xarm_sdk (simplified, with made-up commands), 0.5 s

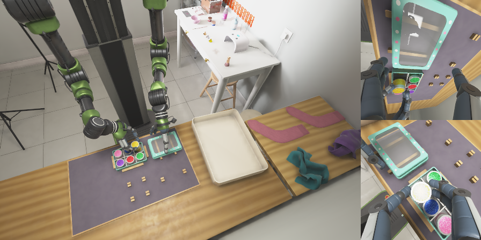R 429 -77 884, 44 37 -82, 76 -63 12, 37, tips 0 -28 146, 12 24 147, -12 28 147. L 476 41 897, 23 -29 -93, 97 10 20, 126, tips 0 74 145, 12 -74 146, -12 -73 146. Base. Camera 894 -72 1751, -48 27 -84, 45 89 3
right.set_servo_cartesian([428.8, -76.8, 884.2, 171.7, -34.2, 55.1])
right.set_gripper_position(251)
right.move_thumb(0.0, -28.3, 146.0)
right.move_index(11.5, 24.3, 146.6)
right.move_middle(-11.5, 27.7, 147.0)
left.set_servo_cartesian([475.7, 41.2, 897.5, 167.6, 17.5, 92.1])
left.set_gripper_position(850)
left.move_thumb(0.0, 74.4, 145.4)
left.move_index(11.5, -74.0, 146.5)
left.move_middle(-11.5, -73.5, 146.5)
base.move(0.0, 0.0, 0.0)

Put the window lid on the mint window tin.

right.set_servo_cartesian([429.2, -69.2, 873.6, 170.2, -35.2, 58.3])
right.set_gripper_position(234)
right.move_thumb(0.0, -27.0, 145.8)
right.move_index(11.5, 24.5, 146.6)
right.move_middle(-11.5, 25.3, 146.6)
left.set_servo_cartesian([474.7, 68.7, 875.3, 179.6, 15.0, 84.9])
left.move_thumb(0.0, 74.7, 145.3)
left.move_index(11.5, -73.9, 146.6)
left.move_middle(-11.5, -73.7, 146.4)
base.move(0.0, 0.2, 0.0)
